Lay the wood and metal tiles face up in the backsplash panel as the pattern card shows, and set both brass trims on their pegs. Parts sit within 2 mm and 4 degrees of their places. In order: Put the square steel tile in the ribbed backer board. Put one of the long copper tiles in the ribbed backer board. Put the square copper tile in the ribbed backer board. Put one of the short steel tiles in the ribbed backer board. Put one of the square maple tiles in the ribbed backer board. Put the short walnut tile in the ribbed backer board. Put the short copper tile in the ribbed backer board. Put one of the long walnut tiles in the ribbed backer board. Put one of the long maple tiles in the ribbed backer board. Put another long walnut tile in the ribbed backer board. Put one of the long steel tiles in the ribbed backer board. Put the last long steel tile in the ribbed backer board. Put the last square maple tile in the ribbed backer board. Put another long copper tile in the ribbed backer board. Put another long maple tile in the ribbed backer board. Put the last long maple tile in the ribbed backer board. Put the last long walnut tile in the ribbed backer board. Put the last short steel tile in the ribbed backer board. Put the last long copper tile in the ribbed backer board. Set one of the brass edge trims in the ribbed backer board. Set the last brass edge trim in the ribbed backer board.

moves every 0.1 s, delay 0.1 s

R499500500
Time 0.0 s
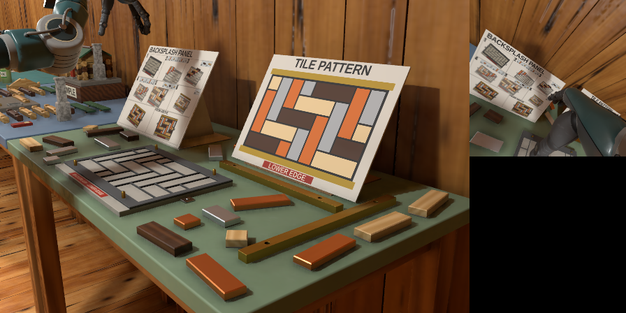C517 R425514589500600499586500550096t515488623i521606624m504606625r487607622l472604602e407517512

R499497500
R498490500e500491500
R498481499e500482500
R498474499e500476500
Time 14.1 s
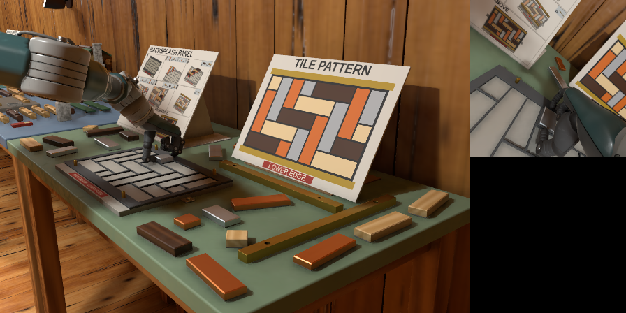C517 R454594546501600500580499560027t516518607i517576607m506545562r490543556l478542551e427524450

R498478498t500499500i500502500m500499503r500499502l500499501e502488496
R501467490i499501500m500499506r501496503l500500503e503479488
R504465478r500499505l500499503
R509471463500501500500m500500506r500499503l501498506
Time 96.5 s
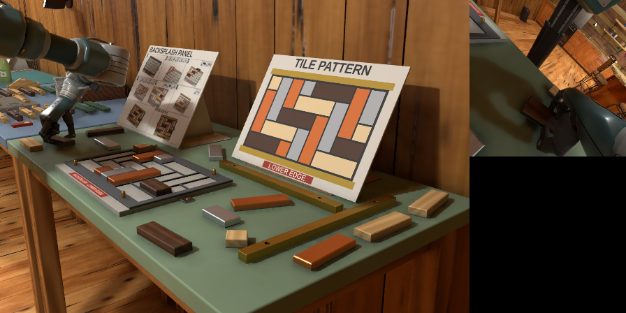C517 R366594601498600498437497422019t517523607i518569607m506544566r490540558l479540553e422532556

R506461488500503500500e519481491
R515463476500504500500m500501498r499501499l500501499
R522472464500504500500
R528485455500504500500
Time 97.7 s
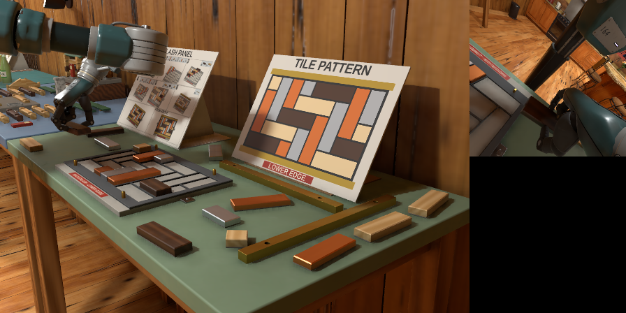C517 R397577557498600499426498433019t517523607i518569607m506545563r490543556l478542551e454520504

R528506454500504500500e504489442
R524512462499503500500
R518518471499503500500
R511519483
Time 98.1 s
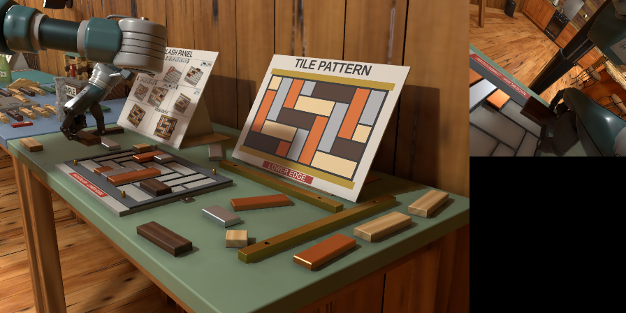C517 R408581539498600499423498437019t517523607i518569607m506545563r490543556l478542551e455517485

R504517492500501499500
R501511497500501499500
R499507499
hold
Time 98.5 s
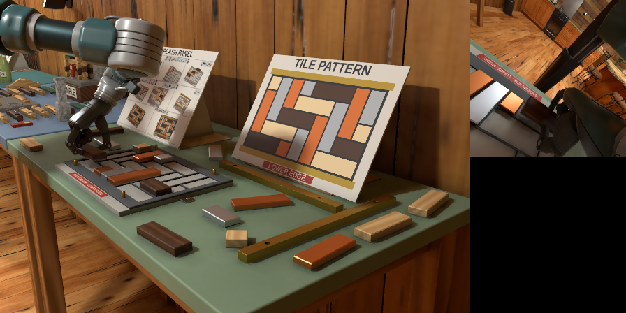C517 R410587536498600499421498438019t517523607i518569607m506545563r490543556l478542551e454518482

hold
hold
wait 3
R499501500502500499500
R498503500503500498500
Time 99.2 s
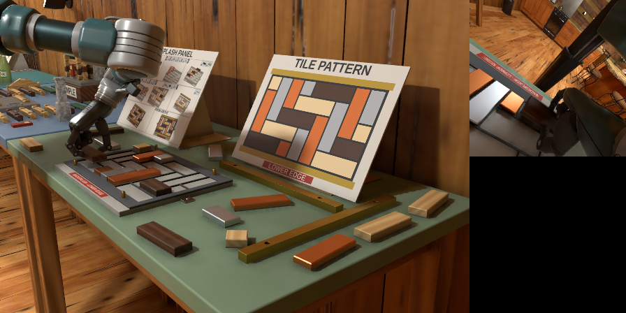C517 R410588536498600499421498438019t517523607i518569607m506545563r490543556l478542551e454518482

R498505500503500498500
R498507500502500498500
R499509500
R499510499
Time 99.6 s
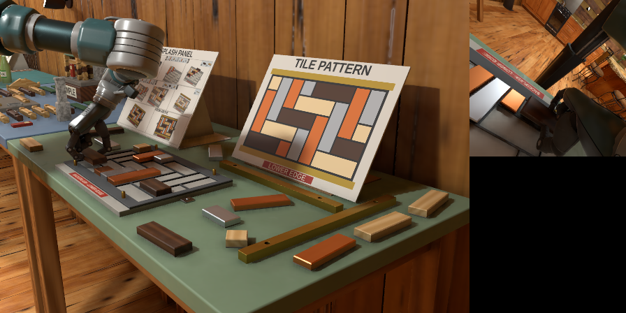C517 R410590537501600503421503438019t517523607i518569607m506545563r490543556l478542551e454519482

R499509499
R499507500
R498504500
R499502500t500507498i500492498
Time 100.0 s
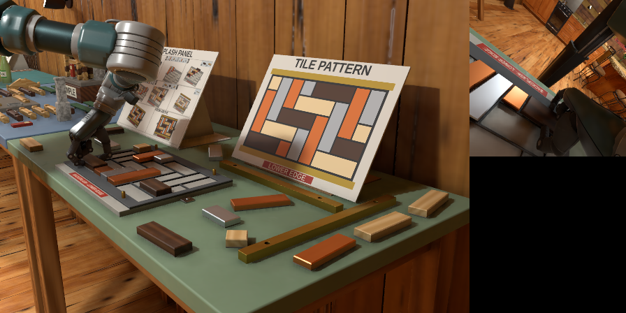C517 R410593537501600503421503438019t517523606i518570607m506545563r490543556l478542551e454520482

Rt500502499i500497499
Rt500499500i500501500
Rt500498500
Rt499497500i500502500
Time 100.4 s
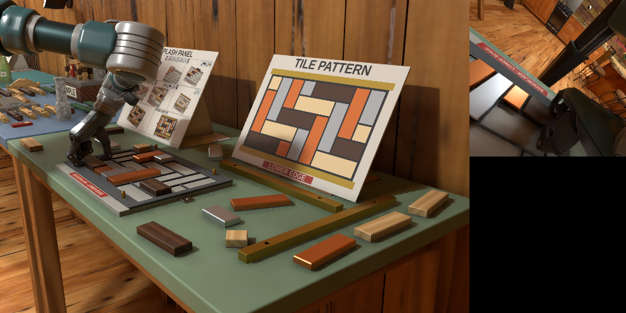C517 R410594537501600503421503438020t517523607i517571607m506545563r490543556l478542551e454520482

Rt500497500i500502500
Rt500497500i500503500
Ri500503500
Ri500503501
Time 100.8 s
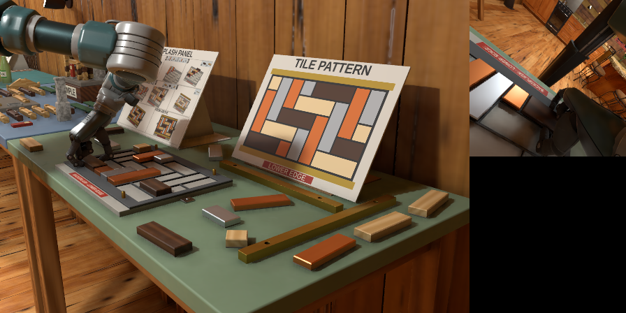C517 R410594537501600503421503438025t517519607i517573607m506545563r490543556l478542551e454520482

Ri500503501
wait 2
R498490500
R497479501t499499500i499503501m500499502r500499502l500499501
R490469508i499501500m500499506r500498504l501498503
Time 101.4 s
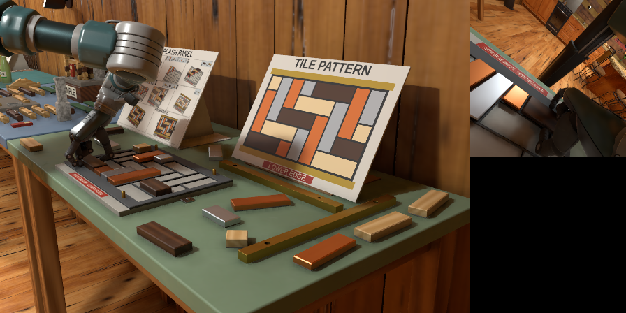C517 R410591537501600503421502438027t517518607i517576608m506545563r490543556l478542551e454519482

R481467516500500501500m500498507r500497505l501497504
R470474527m500499507r500499506l501499505e503500532
R462484535499500501500m500500505
R458493539m500501504r500500504l500500503
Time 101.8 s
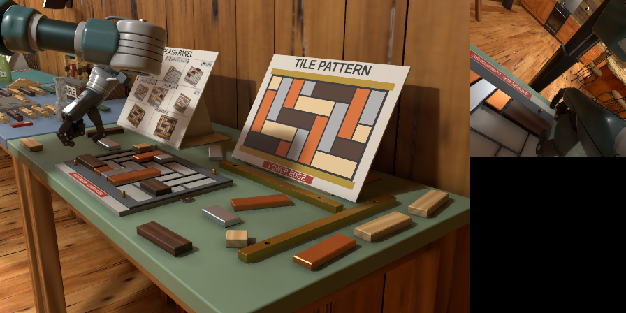C517 R402580544500600503421502438027t516517607i516577608m506543571r490540562l479539556e455519494

R457497539499501500500
R457499538r500500502l500500502
R456500538499500501500r500500501e484511556
R456500538r500500501e481509554
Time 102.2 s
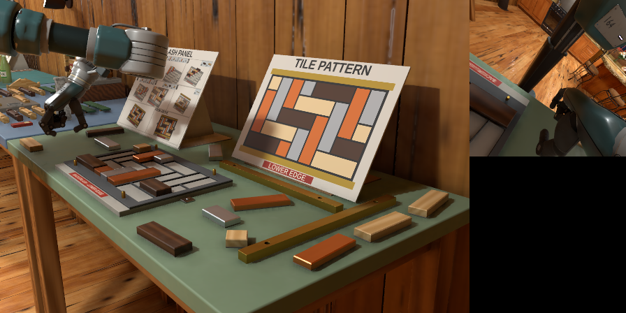C517 R385579560500600501421501439028t516517607i516577608m506544574r490540565l479539559e450525518

R457500539e477508552
R457499539500500501500e474507549
R457500539e470506548
R457502539e467506545
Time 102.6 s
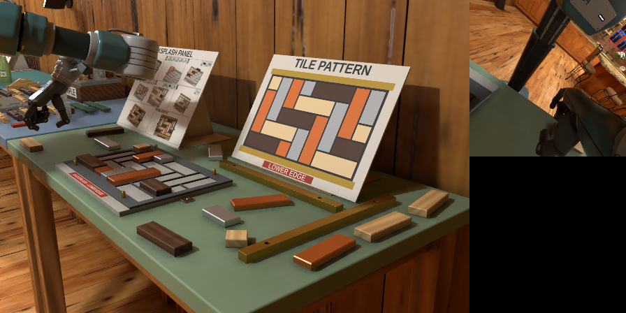C517 R367579576499600499421499438028t516517607i516577608m506544574r490540566l479539560e439527539

R458505537500501501500e465506541
R464511532
R472517524
R483518514500500500500
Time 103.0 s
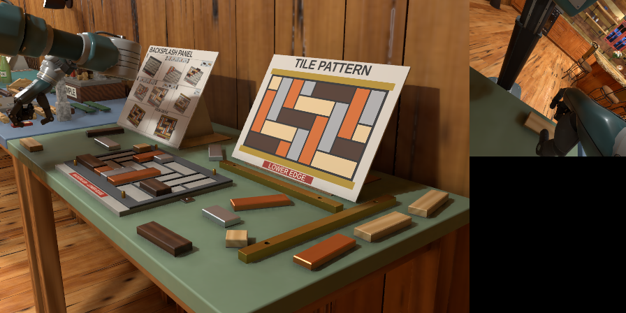C517 R351582590498600498421497439028t516517607i516577608m506544574r490540566l479539560e426531553

R492516507
R497512502
R499507500
R499503500
